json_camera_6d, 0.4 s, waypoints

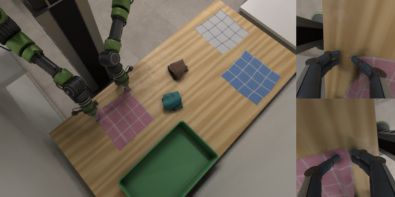R -286 79 980, 0 33 94, -51 -81 28, 28, tips 0 -23 145, 12 22 147, -12 22 147. L -145 -74 1032, -8 26 96, 70 70 -14, 27, tips 0 23 146, 12 -22 146, -12 -22 146. Base. Camera 1750, 1 -33 -94
{"right": {"position": [-0.286, 0.079, 0.980], "rotation": [-0.857, 0.485, -0.173, -0.515, -0.809, 0.284], "gripper": 0.028, "thumb": [0.000, -0.023, 0.145], "index": [0.012, 0.022, 0.147], "middle": [-0.012, 0.022, 0.147]}, "left": {"position": [-0.145, -0.074, 1.032], "rotation": [0.711, -0.661, 0.239, 0.698, 0.703, -0.135], "gripper": 0.027, "thumb": [0.000, 0.023, 0.146], "index": [0.012, -0.022, 0.146], "middle": [-0.012, -0.022, 0.146]}, "base": [0.000, 0.000, 0.000]}

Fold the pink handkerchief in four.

{"right": {"position": [-0.286, 0.080, 0.982], "rotation": [-0.857, 0.485, -0.174, -0.516, -0.809, 0.281], "gripper": 0.029, "thumb": [0.000, -0.025, 0.146], "index": [0.012, 0.022, 0.147], "middle": [-0.012, 0.022, 0.147]}, "left": {"position": [-0.146, -0.088, 1.038], "rotation": [0.711, -0.662, 0.237, 0.698, 0.704, -0.131], "gripper": 0.028, "thumb": [0.000, 0.023, 0.146], "index": [0.012, -0.022, 0.147], "middle": [-0.012, -0.022, 0.146]}, "base": [0.000, 0.000, 0.000]}
